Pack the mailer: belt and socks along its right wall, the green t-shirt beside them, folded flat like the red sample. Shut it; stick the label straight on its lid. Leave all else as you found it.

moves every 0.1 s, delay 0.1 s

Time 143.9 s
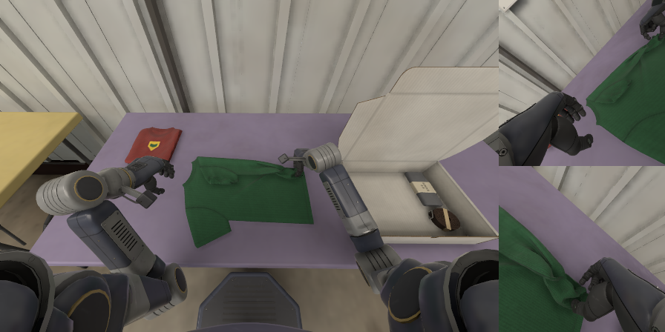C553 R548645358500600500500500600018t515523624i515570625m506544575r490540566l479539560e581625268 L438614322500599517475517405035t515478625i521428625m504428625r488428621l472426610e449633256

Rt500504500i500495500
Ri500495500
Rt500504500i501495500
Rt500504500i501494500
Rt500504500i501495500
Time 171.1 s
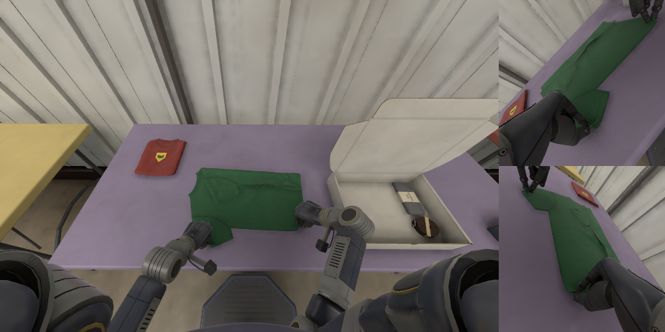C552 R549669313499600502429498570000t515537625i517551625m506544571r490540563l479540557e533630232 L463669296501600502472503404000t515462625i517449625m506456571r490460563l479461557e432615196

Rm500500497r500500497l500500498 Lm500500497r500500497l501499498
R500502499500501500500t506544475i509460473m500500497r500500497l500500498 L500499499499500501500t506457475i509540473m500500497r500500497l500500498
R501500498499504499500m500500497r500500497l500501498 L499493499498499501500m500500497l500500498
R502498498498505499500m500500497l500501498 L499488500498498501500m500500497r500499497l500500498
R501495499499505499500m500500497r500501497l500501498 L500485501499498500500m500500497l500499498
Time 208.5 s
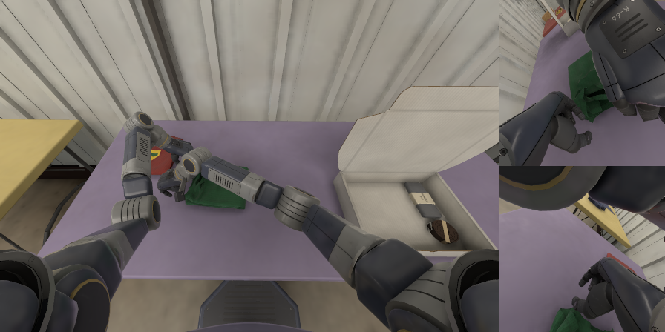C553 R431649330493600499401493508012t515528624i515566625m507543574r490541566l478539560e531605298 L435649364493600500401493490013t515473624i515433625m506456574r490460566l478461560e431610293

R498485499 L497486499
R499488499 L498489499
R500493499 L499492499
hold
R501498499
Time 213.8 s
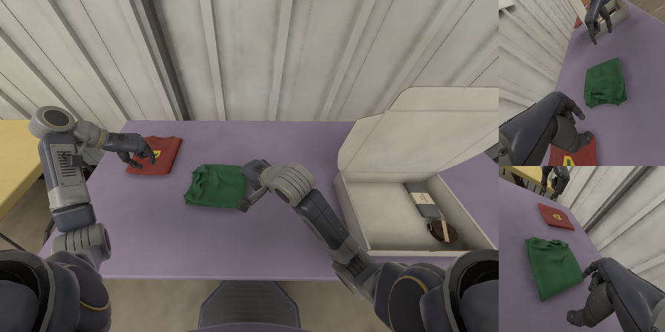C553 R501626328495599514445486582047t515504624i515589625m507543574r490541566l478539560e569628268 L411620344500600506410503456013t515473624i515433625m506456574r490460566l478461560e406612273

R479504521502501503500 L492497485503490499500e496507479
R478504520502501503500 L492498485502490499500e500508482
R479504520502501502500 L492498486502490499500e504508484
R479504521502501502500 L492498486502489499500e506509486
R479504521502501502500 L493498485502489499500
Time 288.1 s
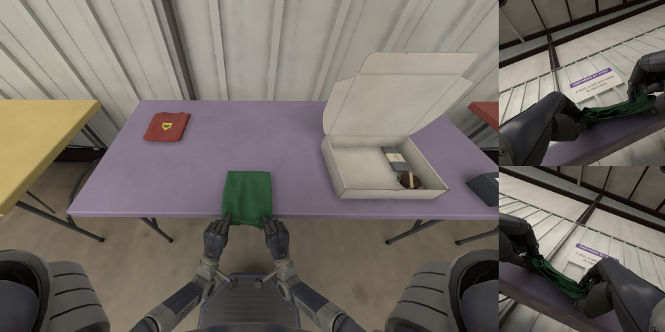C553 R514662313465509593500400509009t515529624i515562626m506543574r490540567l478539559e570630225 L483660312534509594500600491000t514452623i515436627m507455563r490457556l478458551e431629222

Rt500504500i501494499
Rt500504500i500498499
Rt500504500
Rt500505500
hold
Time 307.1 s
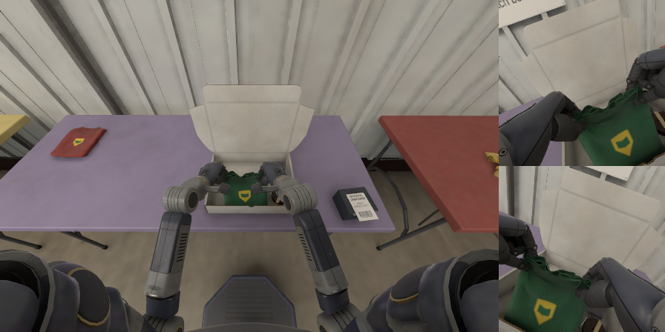C553 R511641344465591524498474596000t516545624i516562626m506545563r489543556l478542551e558634240 L479641343534591525501527404000t513452623i515436627m507455563r490457556l478458551e451634235

R499509516496500500500 L500509516496500500500
R500510516497500500500 L499510516496500500500
R500510515497500500500 L500511515496500500500
R500510514496500500500 L500511514497500500500
R500511514496500500500 L500510514497500500500e484496521
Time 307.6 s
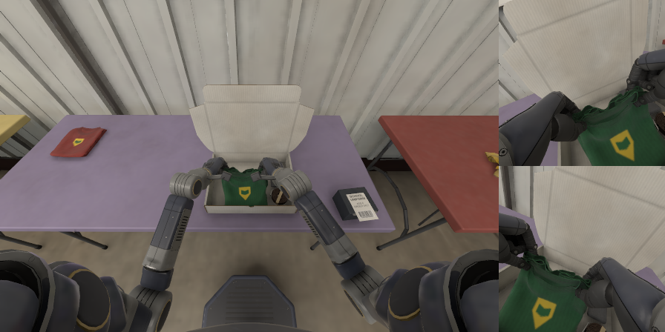C553 R511647352466592517498481598000t516545624i516562626m506545563r489543556l478542551e573630257 L479647352534592518501519402000t513452623i515436627m507455563r490457556l478458551e441634247

R500511515497500501500 L500510515497499500500
R500511515497500500500 L499511516496499500500
R500511515496500500500 L500511515496500500500
R500511515496500500500 L500511514497500500500
R500511514497500500500 L500512514497500500500
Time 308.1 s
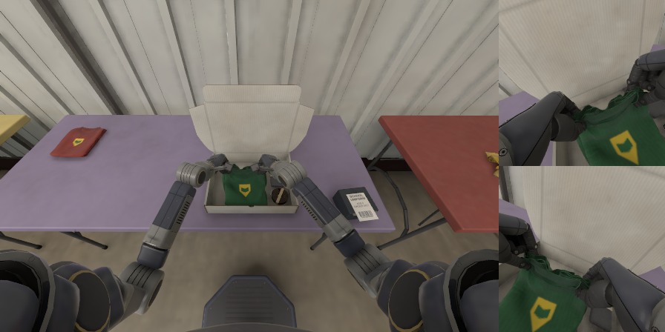C553 R510654361466593510498489599000t516545624i516562626m506545563r489543556l478542551e576626269 L479654361534593512501512401000t513452623i515436627m507455563r490457556l478458551e434631258

R500512513498500500500 L500512514497500500500
R501513513497501500500 L500512513497500500500
R500512513497500500500e501490518 L500513513497500500500
R500512513497500500500e500489518 L500512514497500500500
R501513514497500500500e498491517 L500512514497500500500
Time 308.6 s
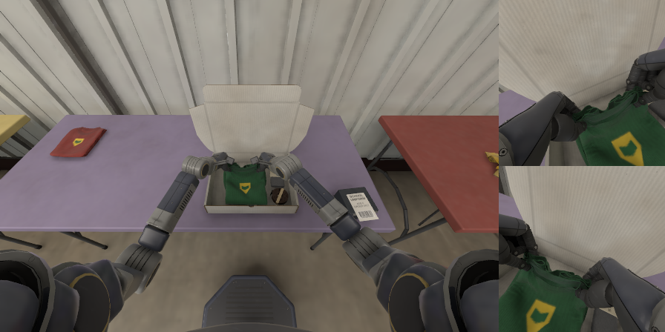C553 R510661369466594504498495600000t516545624i516562626m506545563r489543556l478542551e577622278 L479661369534594506501505400000t513452623i515436627m507455563r490457556l478458551e431627268

R500513513497500500500e496492516 L500513513497500500500
R500513513498500500500e495492515 L500513512498500500500
R500513512 L499513512499500500500
R500514511 L500514511
R500514511500500500500 L500513511
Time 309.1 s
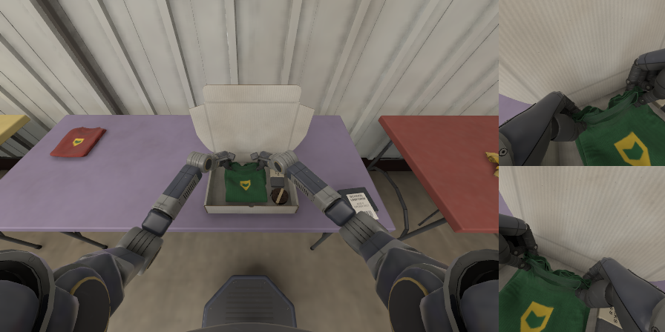C553 R510669376466594499498500600000t516545624i516562626m506545563r489543556l478542551e574618286 L479669376534594501501500400000t513452623i515437627m507455563r490457556l478458551e431623276

R500510509 L500511509
R500507505 L500507506
R501503502 L500503502
hold
L500499499
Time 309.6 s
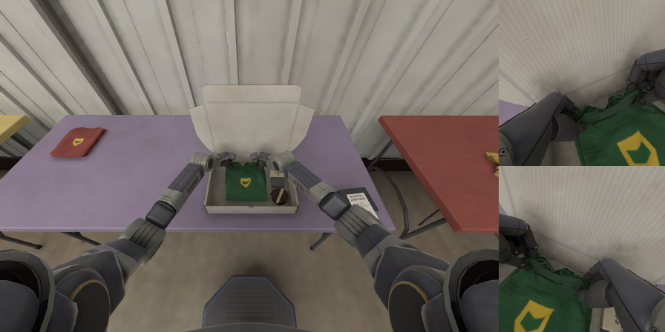C553 R510674381466594499498500600000t516545624i516562626m506545563r489543556l478542551e572616289 L479674381534594501501500400000t513452623i515436627m507455563r490457556l478458551e432621281

R500500499
hold
hold
hold
R500502499503501500500 L500502498502500500500
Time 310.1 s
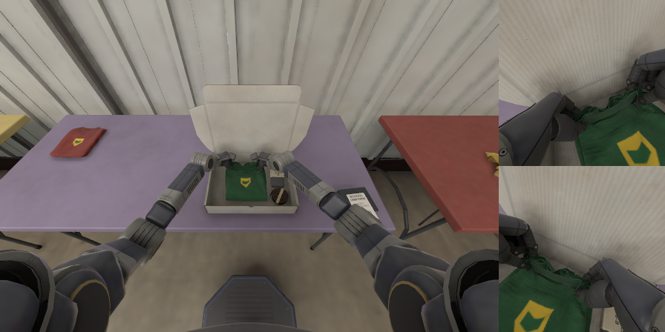C553 R510675381466594499498500600000t516545624i516562626m506545563r489543556l478542551e572616289 L478674381534594501501501400000t513452623i515436627m507455563r490457556l478458551e432621281

R500504499505501500500 L500504498505500500500
R500505499506500500500 L500505498506500500500
R501505499506500500500 L500505499506500500500
R501506499506500500500 L500505499506500500500
R501506499506500500500 L500505498505500500500
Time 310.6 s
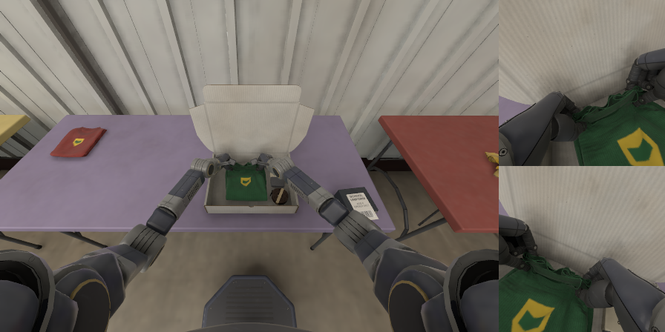C553 R510677382465593508499491600000t516546623i515563626m506545563r489543556l478542551e571618286 L479677381534594510501510400000t513452623i515436627m507455563r490457556l478458551e433623278

R501504499 L500503499503500500500
L500502499
hold
hold
hold
R501503499501500499500t505535478i509458477 L500500500501500500500t508467479i509544476
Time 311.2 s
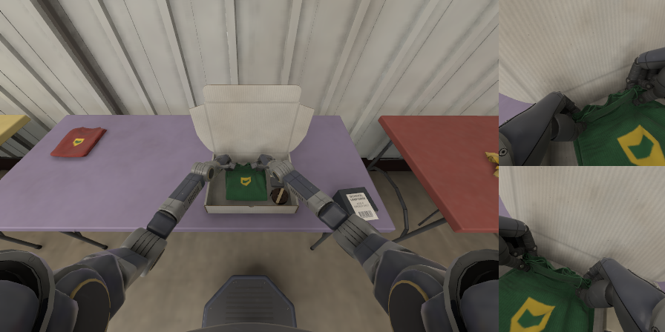C553 R510677382465593513499486599000t516546623i515563626m506545563r489543556l478542551e571620284 L478678381534593513501514401000t513452623i515436627m507455563r490457556l478458551e433624276

R501503500503500499500t503523487i506467484m500500502r500499502l500499501 L500500501503500500500t505479487i506536483m500500502r500501502l500501501
R501502501504501500500t500498498i502488495m500498506r501498506l501499503 L500501501504499500500t503504499i502513495m500501503r500501503l501502505
R501502502505501500500t499480501i500505499m500497508l501498507 L500500502506499500500t502522501i500495498m499501510r500502508l501501506
R501502503506500499500t499478501i500508499m500499508r500499504l501498506 L501500502506500500500t502524502i499491499m500501506r500502507l501502507
R501502502506500499500t498478501i499511500m500500506r500500502 L501500502506500500500t501523501i498488500m500500503
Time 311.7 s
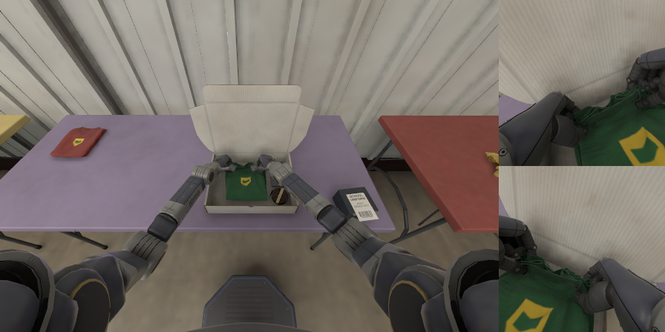C553 R511678383466592519499479598002t516536623i516563625m506543569r490541561l479540556e570621282 L478678382534592520502521402002t515463623i516437625m506456569r490459561l479460556e434625274

R500501500505500500500t498482500i499506500m500501504r500500502l500499502 L500499501505500500500t501518501i499493500m500500502r500501503
R500502499503500500500t498485500i500501500r500500502l500500502 L500500500503500500500t500514500i500499500l500500501
R500502498502500500500r500500502 Lt499512501
Rt499503501i501496500r500500502 L501502499t498503501m500500502
Rt500516498i501486497m500500498r500500499l500500498 Lt499487499i501511498m500501500r500499499l500500499
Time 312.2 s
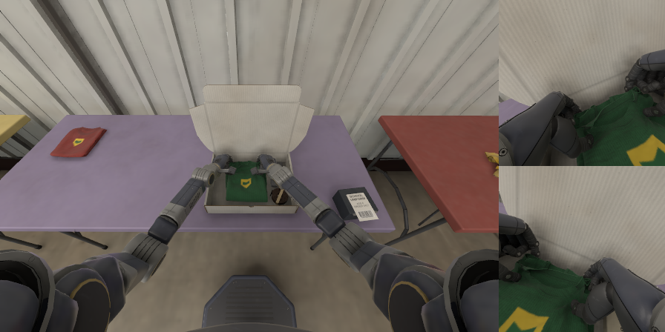C553 R510677384466590526499472596020t516522623i515571625m506544574r490540564l478539560e568623280 L478677384534590526502527404023t517480623i515429625m506456572r490460566l478461559e434626273

Rt501529493i503475492m500500497r500500497l501500497 Lt501474494i503522493m500500497r500500497l501500497
Rt502531489i504473489m500500497 Lt502467489i504529489m500500497
Rt501517495i502487496m500500497r500500497l501501497 Lt501479493i502517494m500500497r500500497
Rt500508498i500494499m500500497r500500497 L500499500501500500500t500492498i500505499m500500497r500500497l501499497
Rt499503500i499498500m500500497l500500498 Lt500497500i500501501m500500497
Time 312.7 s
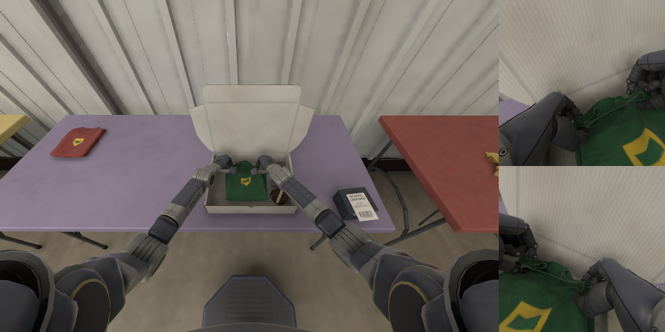C553 R510678384466590526499472596000t517538621i517558623m506544570r490540561l479540556e568623279 L478678384534591526502527404000t516462621i516443622m506457570r490460562l479461556e434626273

Rt499502500i499499500m500500497r500500497l500500498 Lt500498501i500500501m500500497r500500497
Rt499501501i500500501m500500497l500500498 L500499499t500500501i500499501m500500497r500499497l500500498
Rt499499501i500501501m500500497r500501498l500501498 Lt500501501
Ri500501501m500501499r499502500l500501499 Lt499501501i499499501m500499499l500499499
Rm500500501r499501502l500500501 Lt499502501m500499501r500499501l500499501
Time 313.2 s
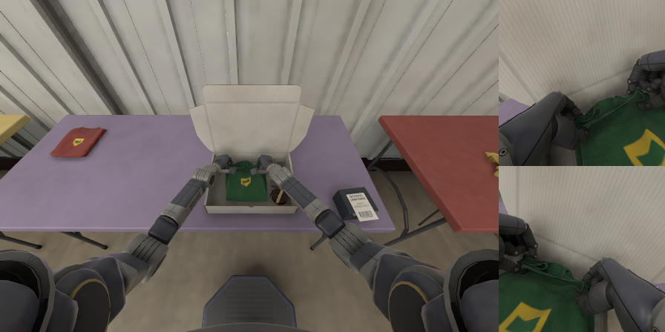C553 R511678384466590526499472596000t516537623i516561625m507544565r490541558l479540553e568624279 L478678384534590526502527404000t516463623i516440624m507456565r490459558l479460553e434626272

Rt499498501m500500503r500500503l500500502 Li499499501m500500503r500499502l500500502
Rm500499504r500499503l501499503 Lm500500504r500500503l500501503
Rr500500503 Li500501500r500501503
R500499501502500500500i499500500m500500503l501499502 L500499500502500500500m500500503l500501502
R500496503504500500500r500500502l500500502 L500496501504500500500i500501500r500500502
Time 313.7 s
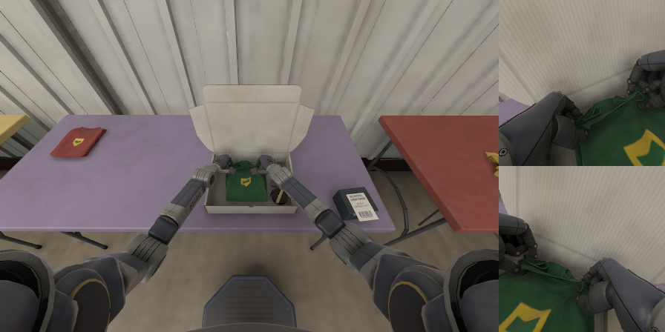C553 R511678384466590526499472596001t516537623i516562625m507543569r490541562l479540556e568623279 L478678384534590527502528404002t516464623i515439625m507456569r491459562l478460556e434626272

R500493505508500500500m500500502 L500494504508500500500m500500502l501500502
R500490508511500500500r500499502 L500491507512501500500m500500502r500500502
R499489507511500500500 L500489507511501500500
R500487505508500500500m500500501l500500501 L499487506508500500500
R500485504505500500500 L500485504505500500500
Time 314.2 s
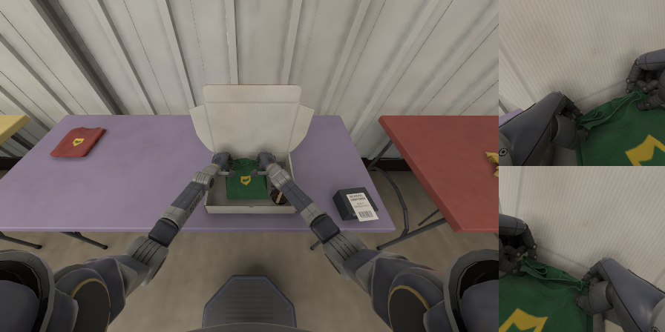C553 R510674388466586539499459591003t515535624i515562625m507543571r490540564l479540557e564626276 L478674387534585539501542409003t515465624i515439625m507456572r491459564l479461558e434627271

R501483502 L501483502
R501483498 L500483499m499500501
R500484496499500500500e511497503 L500484495499500500500
R500485493497500500500e512496503 L501485492498500500500l500500501
R501485491496500500500e511497501 L500486491497500500500
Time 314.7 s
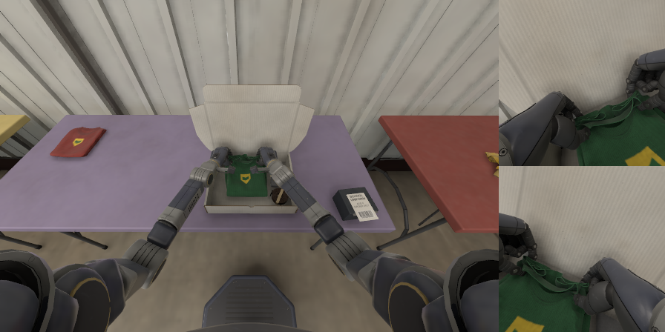C553 R510665388466584541499456590002t515535624i515562625m507543572r490540564l478540558e566626275 L478665387534584542501545411003t515466624i515439625m506456573r491459564l479461558e435628269

R500486489497500500500e509498499 L499486490496500500500
R500487489497500500500m499500501e508499499 L500486489496500500500
R501488489496500500500 L499488489497500500500
R503489488496500499500t500499500 L497489488497500501500
R505491487497500499500t500489500i500508500m500501502r500500502l500500501 L495490487497499501500
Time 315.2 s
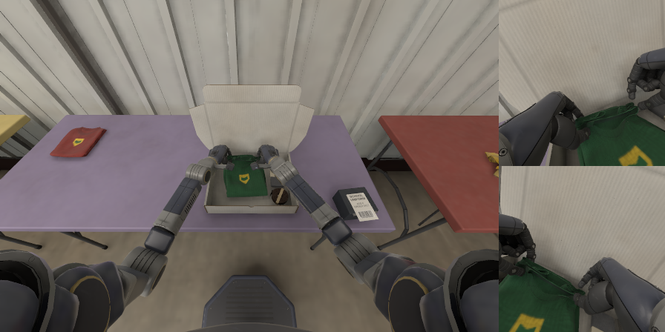C553 R511658382466587535499462593002t515535624i515562625m506543573r490540564l478540558e571626274 L478658382534587537501539408003t515466624i515439625m506456573r491459564l479461559e435629265

R507493487497501498500t500488500 L493492487497499502500
R508494487497501498500 L492494487497500502500
R508494487498501498500l501499501 L492494486497500502500
R508494486498501498500 L492494486497499502500
R508494486497500498500 L492494487498499502500
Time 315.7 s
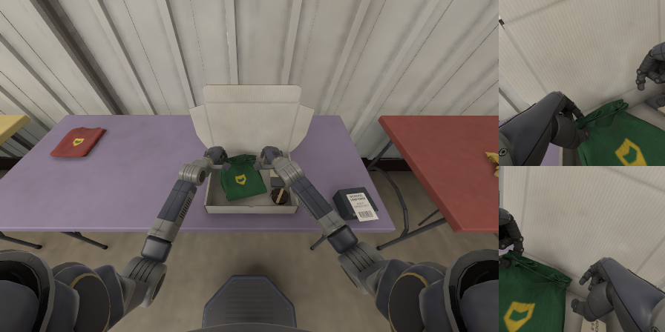C553 R515655375470590532499467594018t515524624i515570625m506544575r490540566l479539560e573627269 L474654375530590532501533406003t515466624i515439625m506456573r491459564l479461559e435631260

R509493487497500498500 L492493487498499503500
R509494487497501498500 L492493486497500503500
R508494486497501498500 L491494486497500502500
R508494487497501497500 L491494487497499502500
R507495488 L493495488
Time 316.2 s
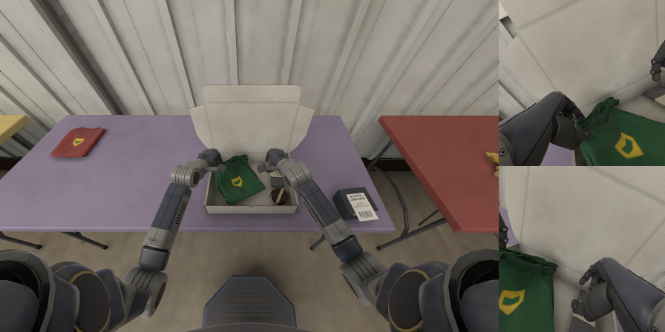C553 R520651368474593527499472596019t515523624i515570625m506544575r490540566l479539560e573629263 L469651367526592528501529404003t515466624i515439625m506456573r491459564l479461559e437632255

R506495491498500499500 L495496491499500501500
R503497494499500499500 L497497494499500501500t500510501i500491500m500500502r499500502l500500501
Lt500511501
Lm500500501
hold
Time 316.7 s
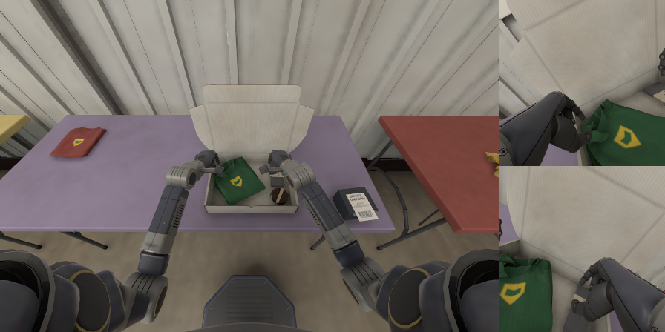C553 R522650365476594525499474596019t515523624i515570625m506544575r490540566l479539560e573630261 L467650364524593526501527404015t515474625i516432625m506456575r490460566l479461560e438633253

hold
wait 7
Rt500497501i500505501m500499503
Rt500487502i500513502m499502518r500497509l500500502
Rt500475501i501524501m498523541r499505534l501499522
Rt500470499i503529498m498547545r496536553l497520545
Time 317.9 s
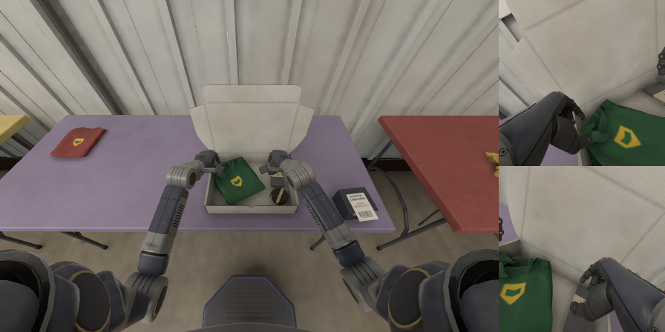C553 R522650365476594525499474596030t515516626i515579627m506543586r490538571l479538561e573630261 L467650364524593526501527404018t515476625i516430625m506456574r490460566l479461560e438633253

Rt500476497i503519498m499559531r498564545l491554543
Ri505512497m500537511r499557522l491560523
Rm500520501r500535503l496544500
Ri502503499m500508499r500515498l501519493
Rm500506500l501509495
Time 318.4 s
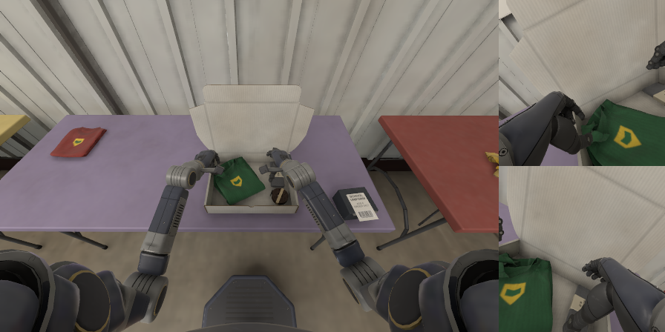C553 R522650365476594525499474596096t515488623i521605624m504602625r488602623l471598606e573630261 L467650364524593526501527404018t515476625i516430625m506456574r490460566l479461560e438633253

R499500499500497499500e507497505 L499499499500501501500
R497500498500493498500 L497499499500502501500
R495501498500489497500l499504498 L496498498500503501500
R493502497499486496500l499504498 L495497497500503501500e494499500
R492502496499485495500 L494497497501504502500
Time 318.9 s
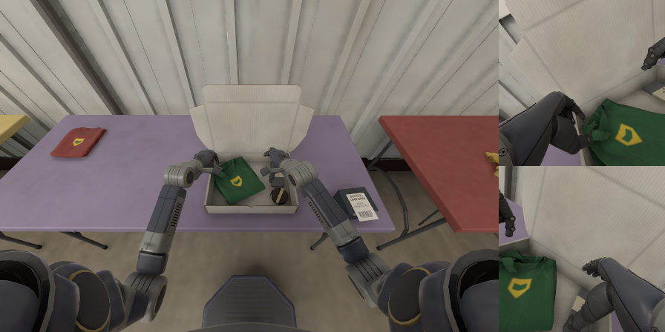C553 R520651365476595522486474596096t515488623i521606624m504606625r488607622l472602604e576628263 L466650364524594525497527404018t515476625i516430625m506456574r490460566l479461560e437633253

R492502497500484495500 L494497497501504502500
R492502497500484496500 L495497497501504502500
R492502497500484496500 L494497497500504502500
R491501497500484495500 L494498497500504502500
R491501497500484495500 L494497498501505501500
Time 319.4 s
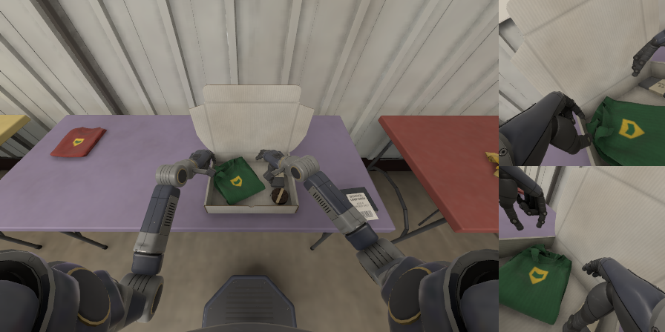C553 R516652363480597515455478587096t515487623i521606624m504606625r488607622l472604602e583623270 L462648363522594524489527404018t515476625i516430625m506456574r490460566l479461560e436632252

R491502497499484496500 L494497498501505501500
R491502496499485496500 L494498497500504502500
R491502496500485495500 L494498497500504502500
R492502497500484495500e505484519 L494497497501504502500
R491502497500484496500e503484520 L495497497501504502500
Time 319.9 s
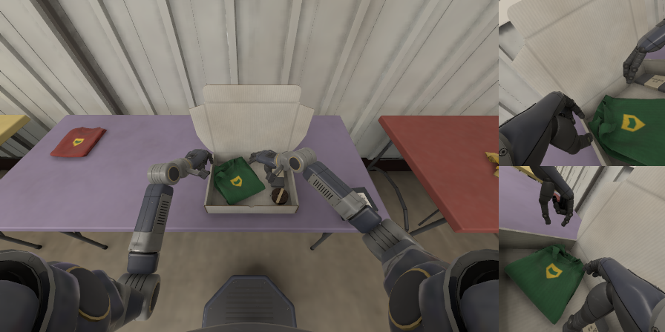C553 R511654361486599509430484569096t515487623i521606624m504606625r488607622l472604602e587616280 L459647362521595524480528406018t515476625i516430625m506456574r490460566l479461560e434632253

R492502497500484496500 L495498497500504502500
R492503496499484496500 L494498497500504501500
R492503497499484496500 L493497497501504501500
R493504498500484497500 L494497497501504502500
R493505499500484498500 L494497497500504502500
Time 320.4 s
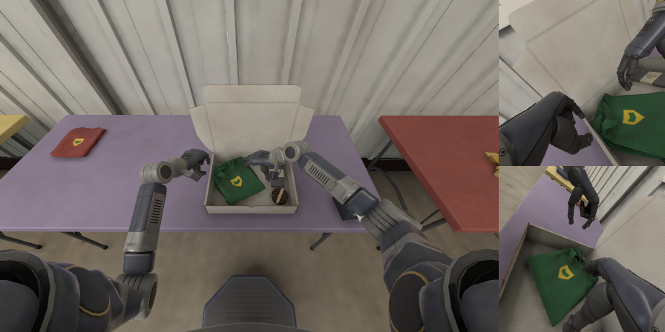C553 R507656360491600504411491544096t515487623i521606624m504606625r488607622l472604602e587609289 L456646360520595523472528408018t515476625i516430625m506456574r490460566l479461560e433632253

R494505499500484499500 L495497497500504502500
R494505499500484499500 L495498497500504502500
R494505500500484498500 L494498497501504502500
R494506499500483498500 L494497497501504502500
R494506499500483499500 L494497497500504501500
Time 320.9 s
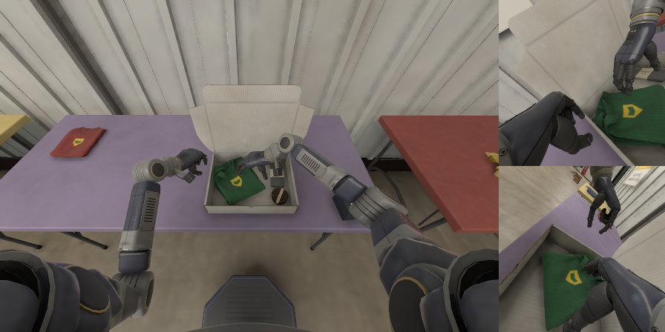C553 R503659360494600501401494514096t515487623i521606624m504606625r488607622l472604602e580605297 L452645359518596522464527411018t515476625i516430625m506456574r490460566l479461560e431631253

R493505499500484499500 L494497497500504501500
R493505499501484498500 L495498497501504502500
R494506499501484498500 L495497497501504502500
R495506499500484498500 L495497497500505502500
R494506499500484498500 L494497498500505502500
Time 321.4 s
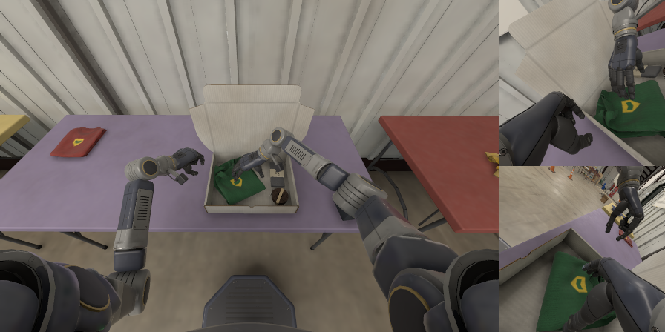C553 R500663360496600500402497483096t515487623i521606624m504606625r488607622l472604602e569601304 L449644358516596522456527414018t515476625i516430625m506456574r490460566l479461560e429630254

R494509499500485498500 L494497498501504501500
R495513499500487499500 L494498497501504502500
R497517499500492500500 L495498496500504502500
R498521498500497500500 L495497497500504502500
R499519498 L496497498501503501500
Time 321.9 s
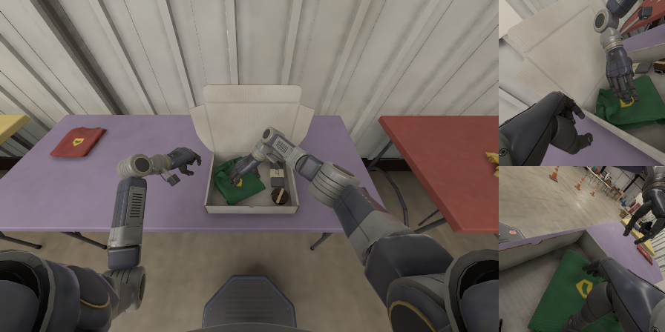C553 R497670360498600499408498461096t515487623i521606624m504606625r488607622l472604602e553596309 L446643357515597521448526418018t515476625i516430625m506456574r490460566l479461560e426629255

R500515498 L497498498501502501500
R501508498
hold
hold
hold
hold
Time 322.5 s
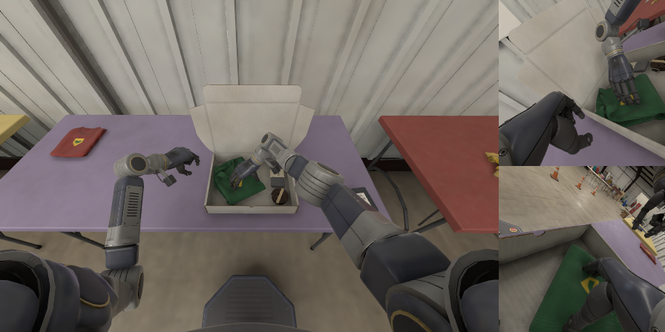C553 R497676360499600499408498461096t515487623i521606624m504606625r488607622l472604602e544595309 L445643357514597521446526420018t515476625i516430625m506456574r490460566l479461560e425629255

hold
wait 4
R502499497
R502500497
hold
R501500498
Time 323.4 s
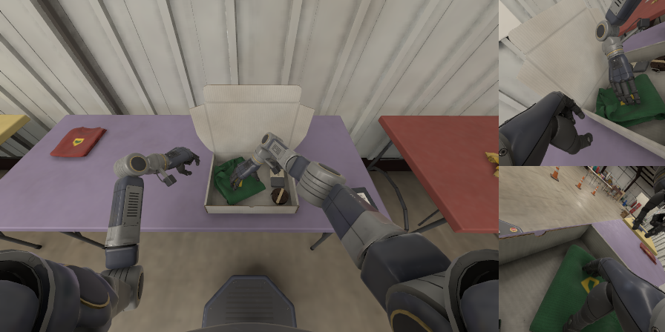C553 R497676360499600499408498461096t515487623i521606624m504606625r488607622l472604602e545595308 L445643357514597521446526420018t515476625i516430625m506456574r490460566l479461560e425629255

R501501498
hold
R501500497
hold
hold
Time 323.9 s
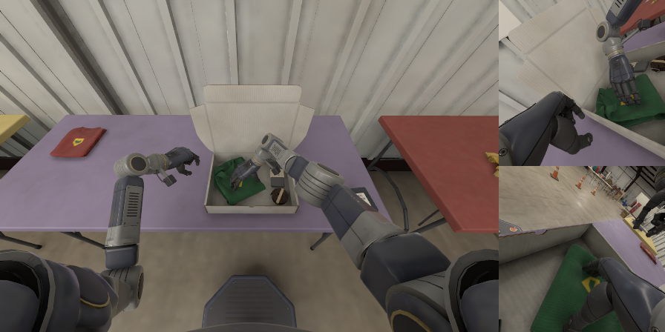C553 R497677360499600499408498461096t515487623i521606624m504606625r488607622l472604602e544595308 L445643357514597521446526420018t515476625i516430625m506456574r490460566l479461560e425629255

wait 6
R501500498
R501501497
R501501497501500500500
R501501498
R502501498
hold
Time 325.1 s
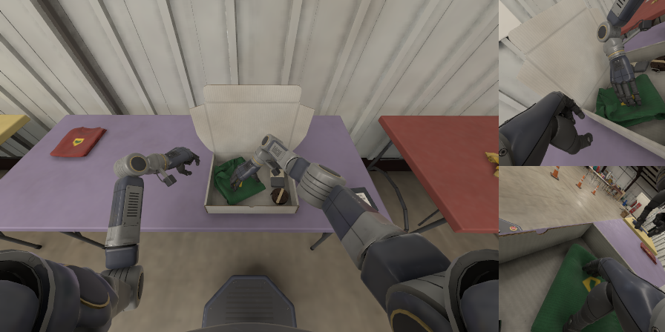C553 R497678359499600500408499461096t515487623i521606624m504607625r488607622l472604602e545596308 L445643357514597521446526420018t515476625i516430625m506456574r490460566l479461560e425629255

hold
Rt501501500i500499500
hold
hold
Rm500499500
Ri500499500
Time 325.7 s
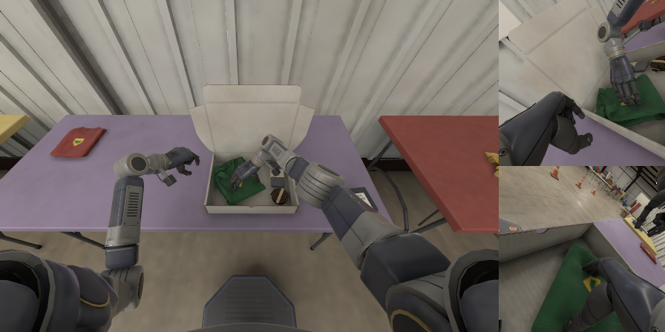C553 R497678359498600500408499461096t515488623i521605624m504607625r488607622l472604602e544596308 L445643357514597521446526420018t515476625i516430625m506456574r490460566l479461560e425629255

Ri500497501
Ri500496501
Ri500494502m500499500
Ri500494502
Ri500494502
Ri500494502
Ri500494501
Rt501501500
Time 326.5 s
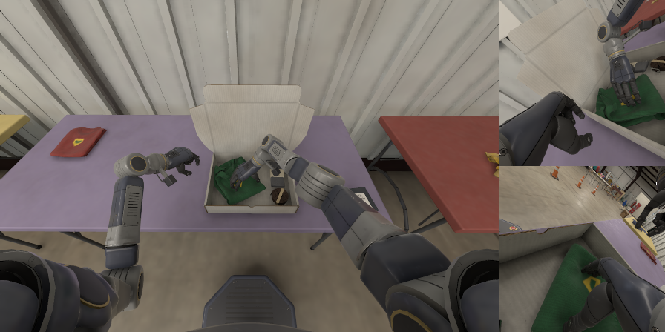C553 R497678359498600500408499461096t515488623i521599626m504606625r488607622l472604602e544596308 L445643357514597521446526420018t515476625i516430625m506456574r490460566l479461560e425629255

hold
Rt501503500
Rt500503500
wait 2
Rt500501501
Ri500497501
hold
Rt500501500
